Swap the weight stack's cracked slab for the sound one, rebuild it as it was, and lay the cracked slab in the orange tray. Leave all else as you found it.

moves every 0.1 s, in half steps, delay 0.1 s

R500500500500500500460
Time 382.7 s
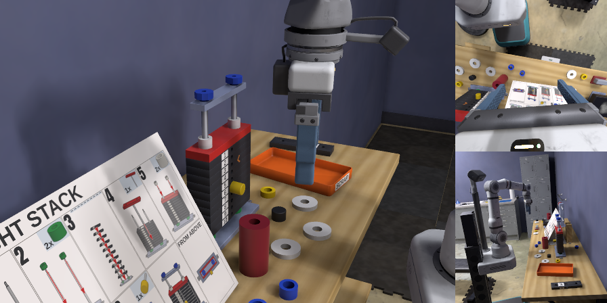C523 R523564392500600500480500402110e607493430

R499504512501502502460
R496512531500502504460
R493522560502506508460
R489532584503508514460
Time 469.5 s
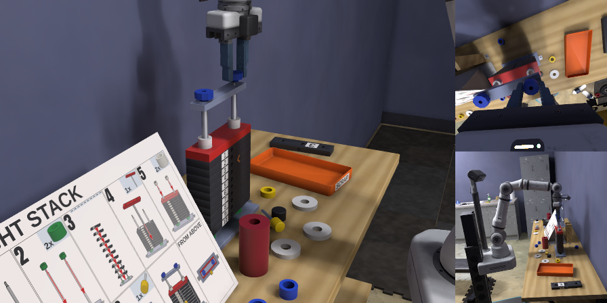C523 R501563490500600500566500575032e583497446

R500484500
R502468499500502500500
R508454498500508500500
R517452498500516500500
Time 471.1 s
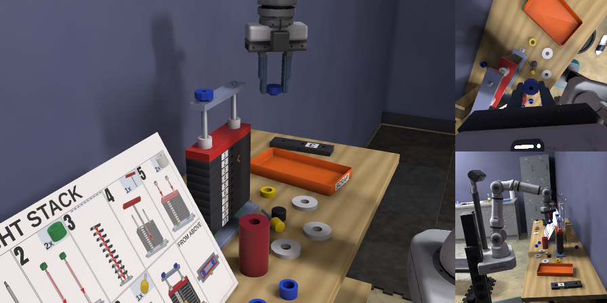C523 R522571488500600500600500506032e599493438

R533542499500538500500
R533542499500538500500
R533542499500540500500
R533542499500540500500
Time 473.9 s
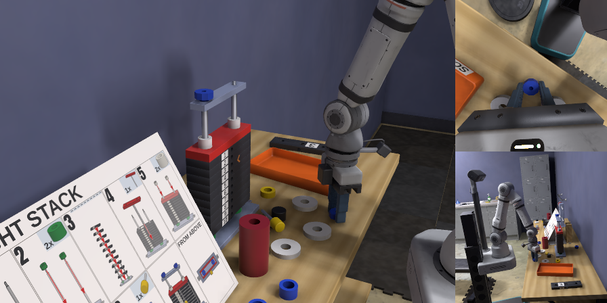C523 R556639487500600501519501402032e586498455

hold
hold
hold
R500494500
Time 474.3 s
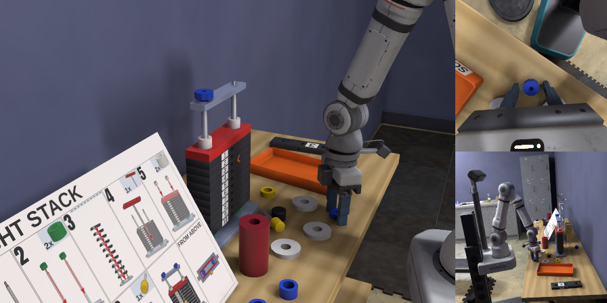C523 R556639487500600501519501402050e586498455

R500478500
R500454500
R495424498500502500500
R489402497500506500500
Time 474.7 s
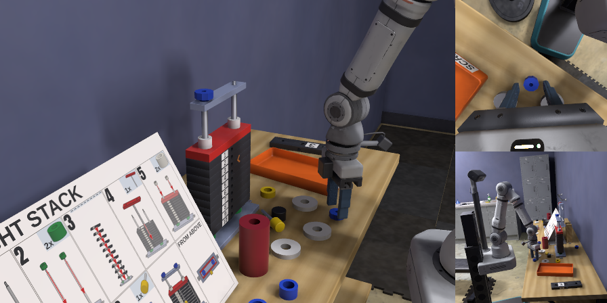C523 R556631486500600501518501402050e593496449

R470394490500516500500
R456398484500526500500
R440408479500534500500
R434414477498538501500
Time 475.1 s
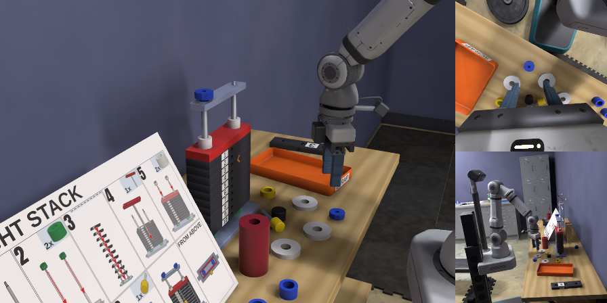C523 R548611484500600501503501400050e603493437

R432418476498540501500
R433420478498540501500
R434422476500540500500
R434422476500540500500
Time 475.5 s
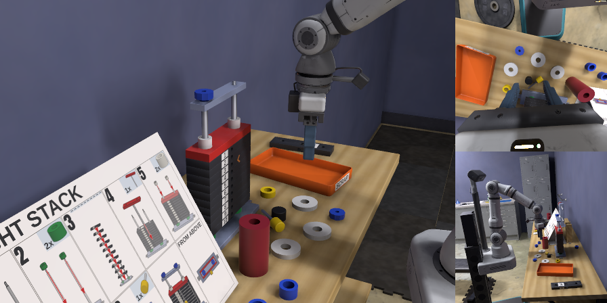C523 R535594479500600501475501403050e605493434

R434422476500540500500
R433422478498538501500
R433422478499538503500
R432424476499540503500
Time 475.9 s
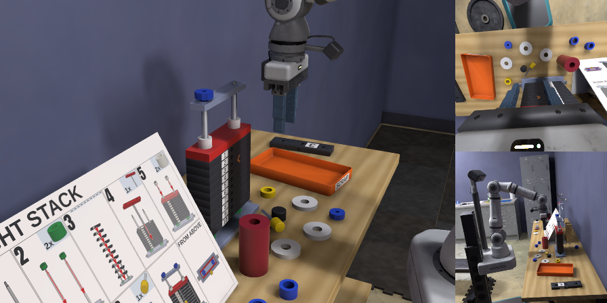C523 R523580474500600501454501411050e603493435

R432424476500540500500
R432424476500540500500
R430426477498538501500
R430430477499538503500
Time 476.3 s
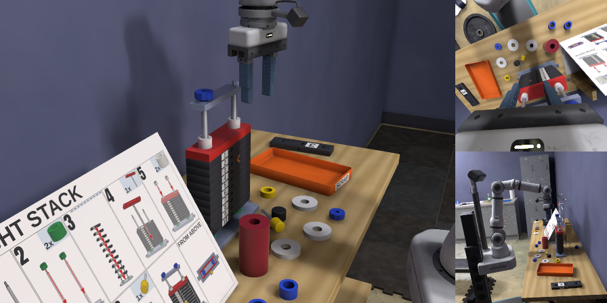C523 R508563469500600501429500430050e594494437

R426438477498540501500
R424450478500540500500
R427470481500536500500
R437494483501530502500
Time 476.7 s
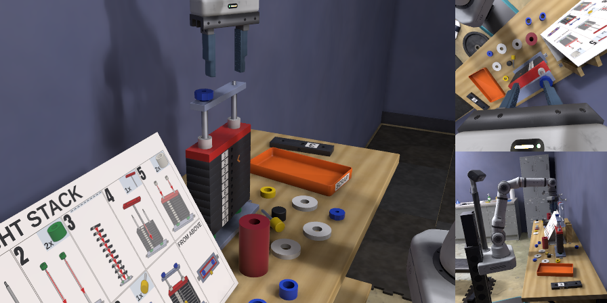C523 R493553465500600501413500451050e582497439

R459530490499520503500
R478558493498510501500
R495562498
R498548501
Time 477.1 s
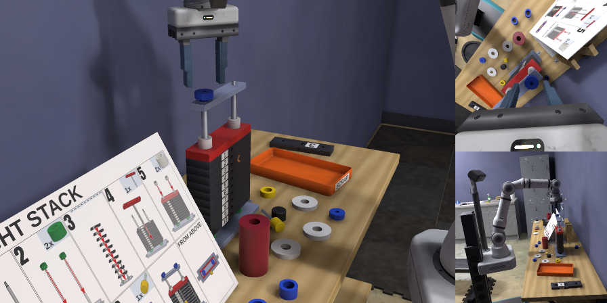C523 R487561463500600500408500460050e577498440

R500524500
hold
hold
hold
hold
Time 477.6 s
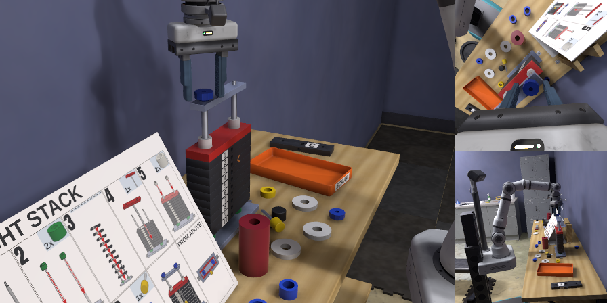C523 R487564463500600500408500460050e577498440

R501500502500500500460
R499500503500500500460
R499500503500500500460
R498500501500496500500
R500500500502474499460
R499500498502444499500
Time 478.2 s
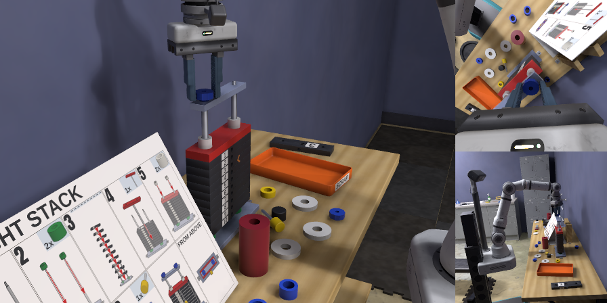C523 R487565463500600500409500458033e577498440

R499500498500412500500
R500500500500392500500
R500500500502382499500
R500500500502380499500
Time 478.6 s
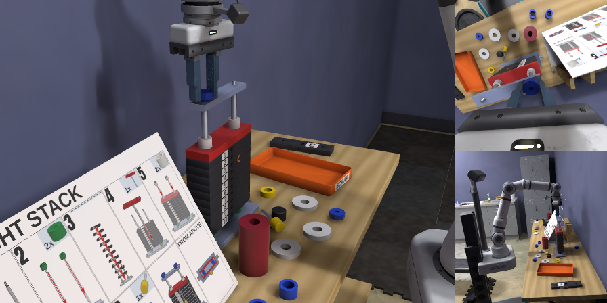C523 R487565463499600500450500413033e577498440

R500500500502378499500
R500500500502378499500
R500500500502378499500
R501500502502378499500
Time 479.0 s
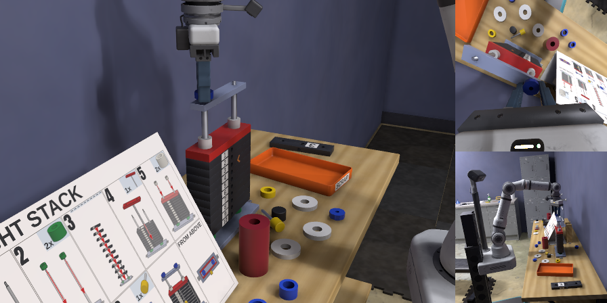C523 R487564463499600500531500405033e577498440

R501500502504378498500
R501500502504380498500
R501500502502380499500
R499500503502378499500
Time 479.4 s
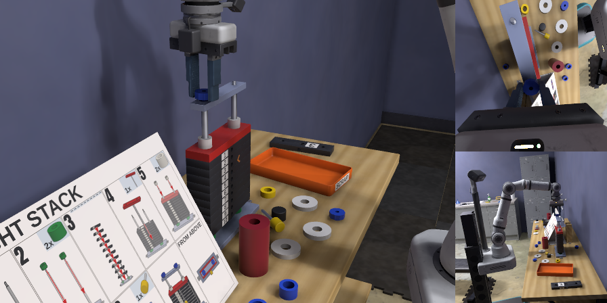C523 R487564463500600500591500459033e577498440

R499498503502378499500
R499498503502378499500
R499498503502380499500
R499498503502382499500
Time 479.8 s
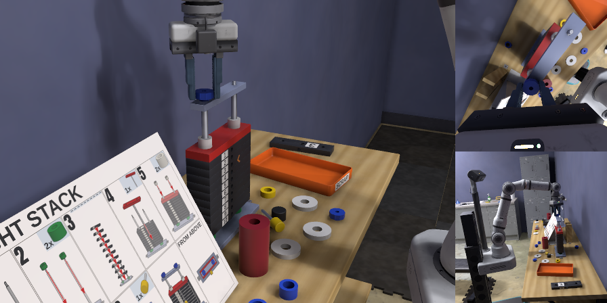C523 R487564463499600500591501540033e577498440

R498500501502398499500
R498500501502420499500
R498500501502454499500
hold
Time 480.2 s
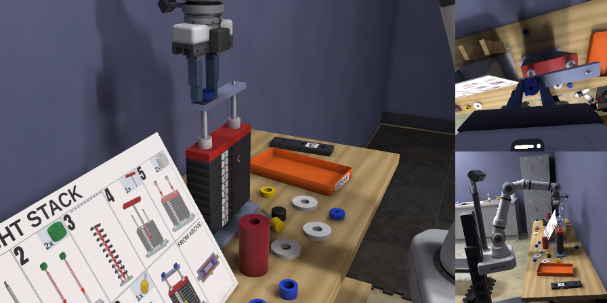C523 R487564463499600499549501587033e577498440

hold
hold
R498500501502502499510
R498500501502504499509
R498500501502506499500
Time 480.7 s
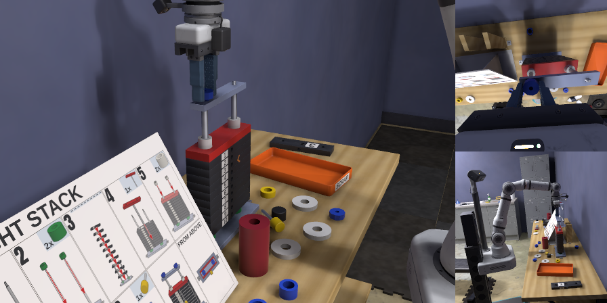C523 R487564463499600499546501589033e577498440

R498500501502514499500
R500498500500550500500
R500498500501588502500
R500500500501614502500
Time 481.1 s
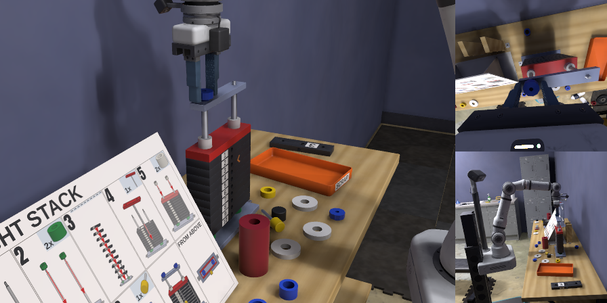C523 R487564463500600500565500576042e577498440

R500500500500620500500
R500500500498620501500
R500500500500620500500
R502498499501622502500
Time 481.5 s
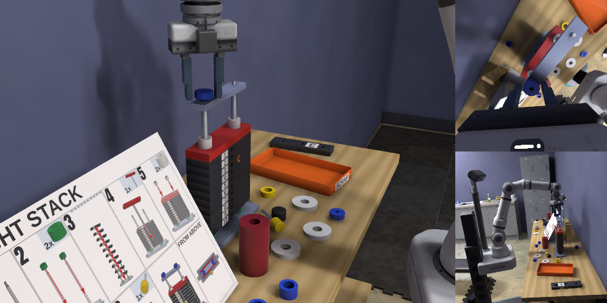C523 R487564463499600500600501505042e577498440

R500500500500622500500
R501500502498620501500
R501500502498620501500
R500498500501622502500
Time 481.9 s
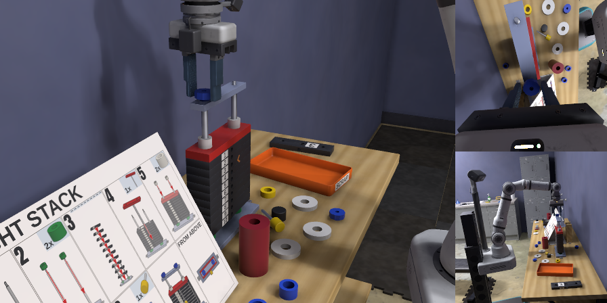C523 R487564463500600500571500429042e577498440

R501498497501622502500
R499500498500620500500
R500500500498620501500
R501500502498622501500
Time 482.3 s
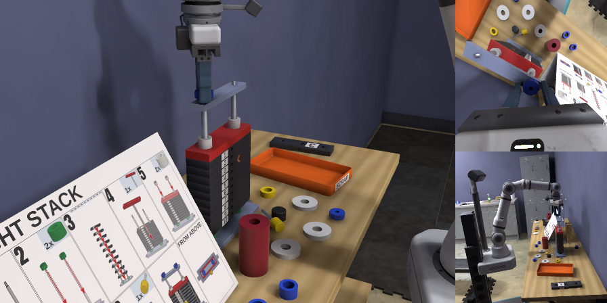C523 R487564463500600501506501400042e577498440

R501500502501622502500
R502500499500620500500
R499500498498620501500
R500500500498622501500
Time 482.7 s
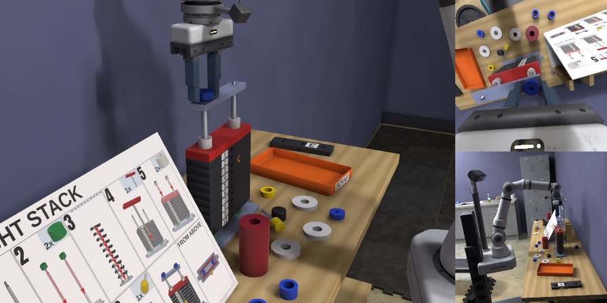C523 R487564463500600501430500429042e577498440

R501498502501622502500
R500500500501620502500
R500500500501620502500
R500500500498622501500
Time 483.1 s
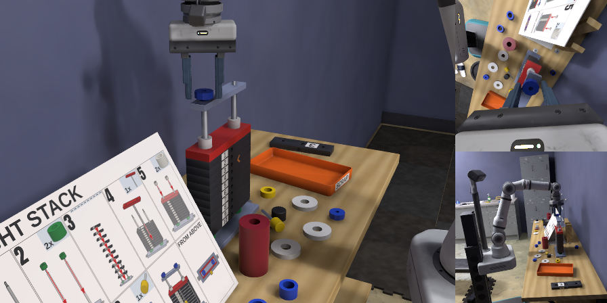C523 R487564463500600501400500504042e577498440

R500498500498622501500
R500500500500622500500
R500500500501620502500
R500500500501618502500
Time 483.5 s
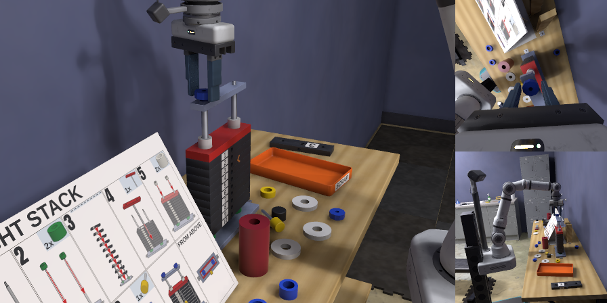C523 R487564463500600500445500583042e577498440

R502498499499610503500
R502500499500572500500
R500500500500530500500
hold
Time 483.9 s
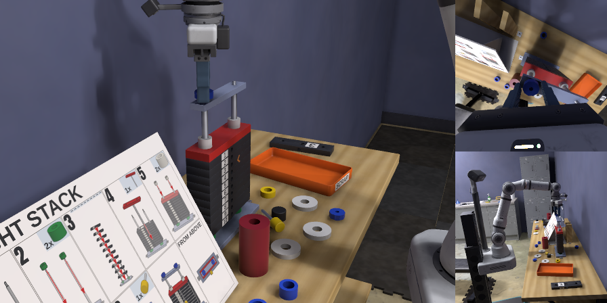C523 R487564463499600500502500600042e577498440

hold
R500498500500500500500
R500500500
hold
R502500499500498500460
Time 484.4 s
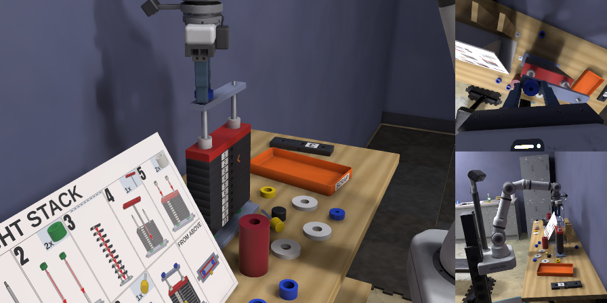C523 R487564463500600500504500600042e577498440

R500498500500498500460
R500498500500496500460
R500500500500494500462
R500500500500470500500
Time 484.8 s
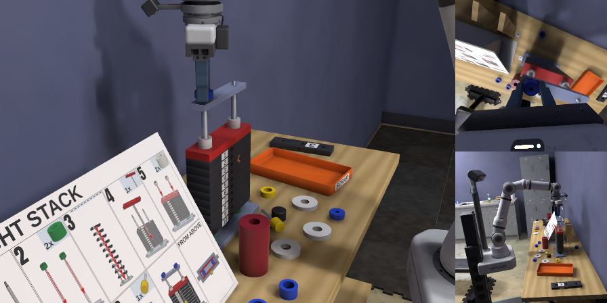C523 R487564463500600500502500600032e577498440

R500500500500430500500
R500500500500398500500
R500500500500382500500
R501500502501380497500
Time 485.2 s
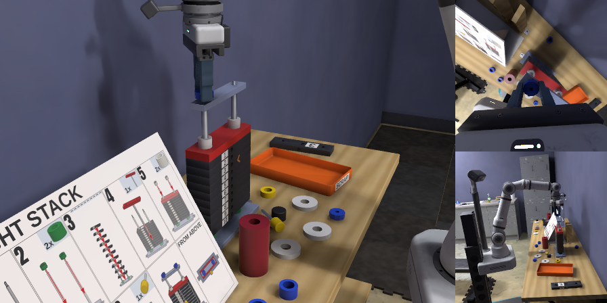C523 R487564463499600500463499593032e577498440

R501500502501378497500
R501500502501378497500
R501500502499378498500
R499500503501380497500
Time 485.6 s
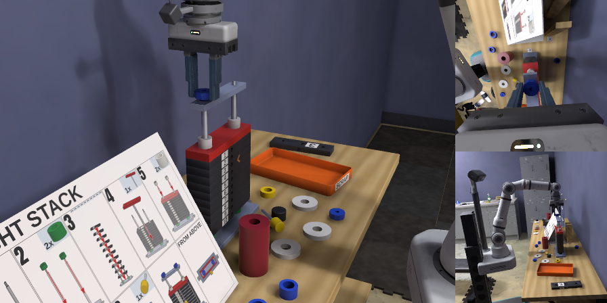C523 R487564463499600500403499525032e577498440

R499500503502380499500
R499500503502380499500
R498500501502378499500
R498500501502378499500
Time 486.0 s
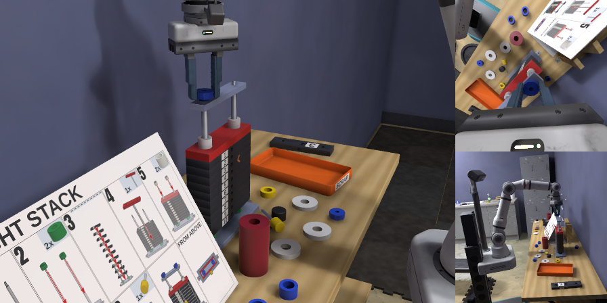C523 R487564463499600500416499445032e577498440

R498500501502378499500
R498500501502380499500
R498500501502378499500
R498500501502378499500
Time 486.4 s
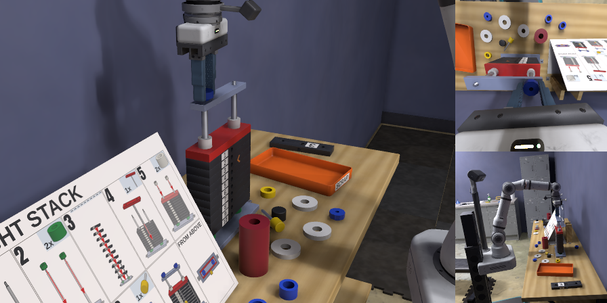C523 R487564463499600499484499401032e577498440

R498500501504378498500
R498500501504380498500
R497500499502380499500
R497500499500378500500
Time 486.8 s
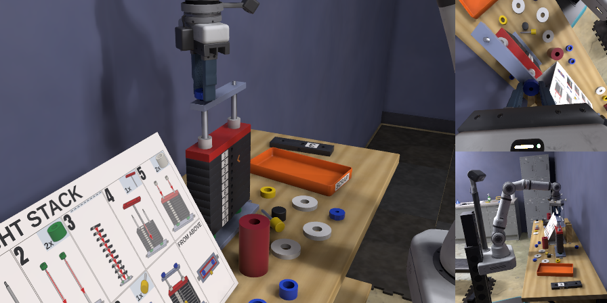C523 R487564463500600500563500422032e577498440

R497500499500378500500
R497500499500378500500
R499500498500380500500
R499500498502380499500
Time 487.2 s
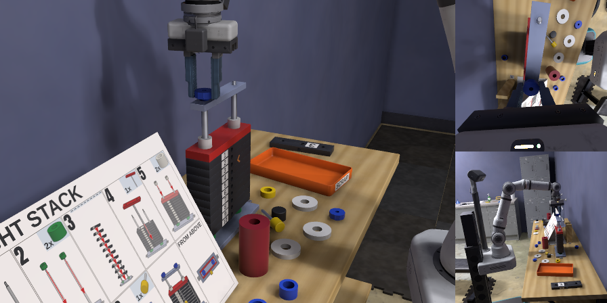C523 R487564463500600500600500494032e577498440

R499500498502378499500
R499500498502378499500
R500500500502382499500
R500500500502408499500
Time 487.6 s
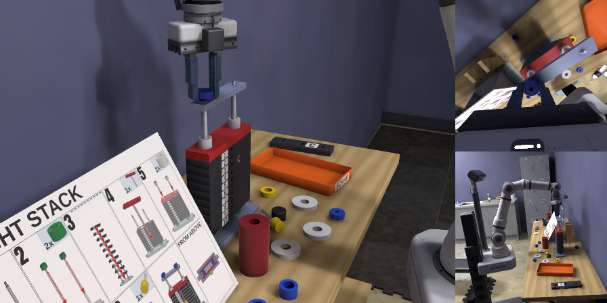C523 R487564463499600500571501570032e577498440

R500500500502450499500
R500500500502484499500
hold
hold
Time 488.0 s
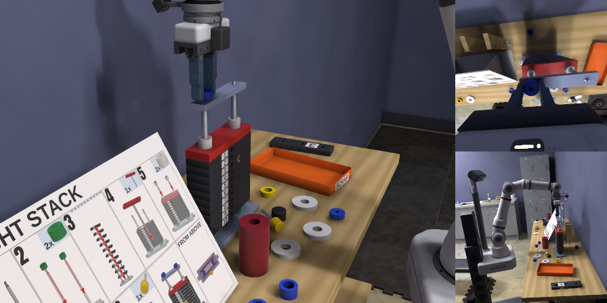C523 R487564463499600500546501589032e577498440

R500500500502502499510
hold
R500500500502504499500
R500500500502514499500
R500500500500550500500
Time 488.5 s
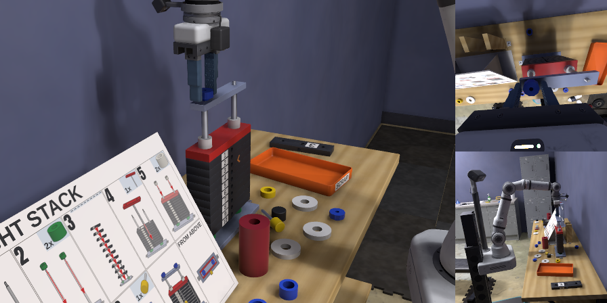C523 R487564463500600500548500588042e577498440

R500498500500588500500
R500498500501614502500
R500500500501620502500
R502500499499620503500
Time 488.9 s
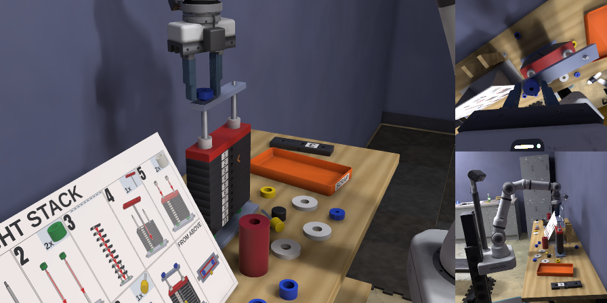C523 R487564463500600501589500545042e577498440

R501500502498620501500
R501500502500622500500
R500500500500622500500
R499500498500622500500
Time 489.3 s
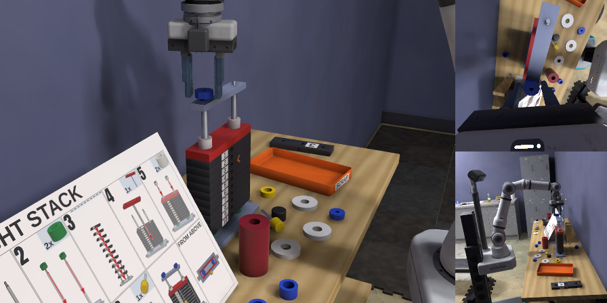C523 R487564463500600500597501474042e577498440

R500498500498620501500
R500500500498620501500
R500500500501620502500
R502500499501622502500
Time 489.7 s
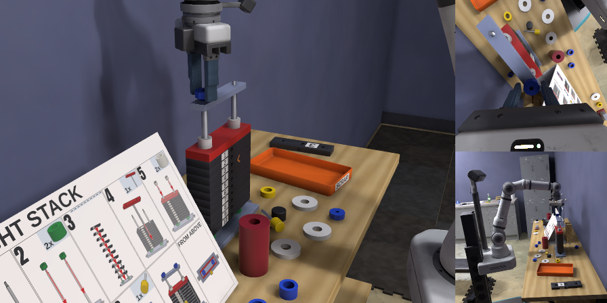C523 R487564463500600500536500407042e577498440

R500498500500622500500
R501498502498622501500
R500500500498620501500
R500500500501620502500
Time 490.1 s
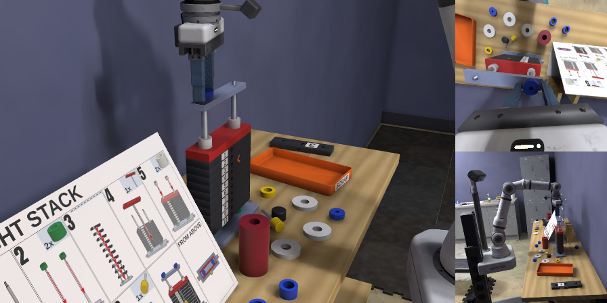C523 R487564463500600500465500406042e577498440

R500500500501620502500
R500500500500622500500
R502500499498622501500
R500500500499622503500
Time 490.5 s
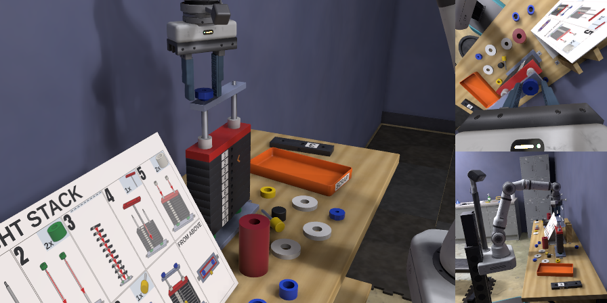C523 R487564463500600500404500473042e577498440

R500500500501620502500
R500498500500620500500
R500500500498620501500
R500500500499622503500
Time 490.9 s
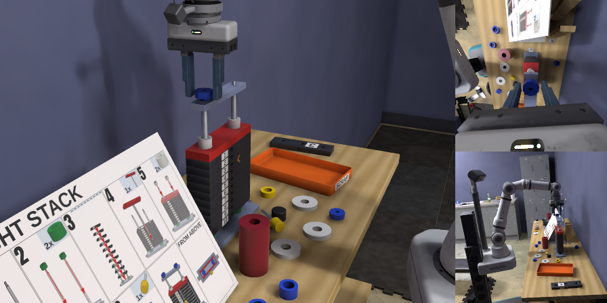C523 R487564463500600500415500553042e577498440

R502500499501622502500
R500498500500620500500
R500500500500610500500
R501500502500572500500
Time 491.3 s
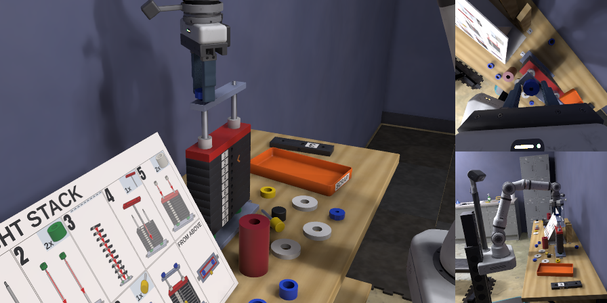C523 R487564463500600500482500598042e577498440

hold
hold
R500500500500500500500
hold
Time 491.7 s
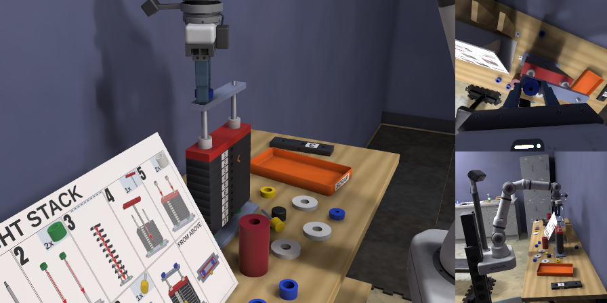C523 R487564463500600500504500600042e577498440

hold
R500498500501498502460
R500498500500498500460
R500500500500494500460
R500500500500486500500
R500500500500450500500
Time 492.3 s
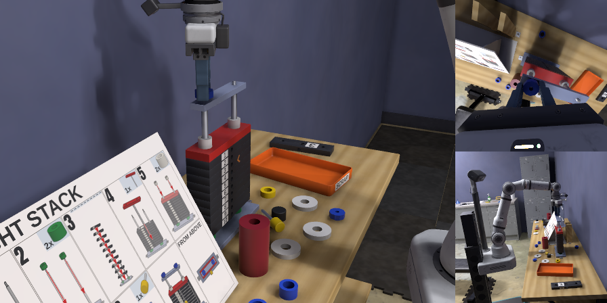C523 R487564463500600501501499600032e577498440

R500500500500412500500
R500500500500388500500
R500500500499382498500
R500500500501378497500
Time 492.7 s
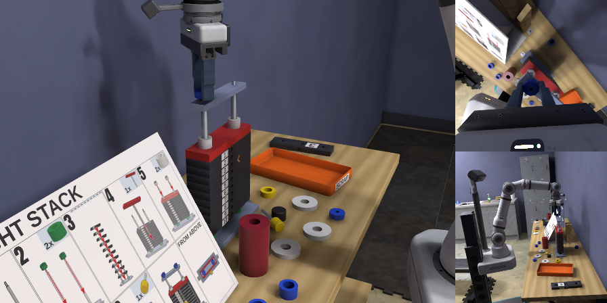C523 R487564463499600500453499588032e577498440

R500500500502378499500
R500500500500378500500
R498500501500380500500
R498500501502380499500
